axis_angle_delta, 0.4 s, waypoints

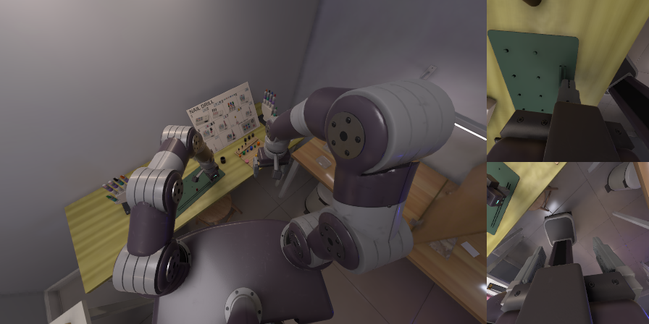R 317 -150 1115, 0 0 -100, 0 -100 0, 94. L 470 96 819, 0 0 -100, -84 -54 0, 1. Base. Camera 12 -10 1678, 53 -7 -84, -14 -99 0

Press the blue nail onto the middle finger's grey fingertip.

right position: 0.0 0.0 0.0; rotation: -0.22 -0.97 0.00 0.1
left position: -0.1 0.5 2.9; rotation: -0.02 -0.21 0.98 2.0; gripper: 0.0
base: 0.0 0.0 0.0
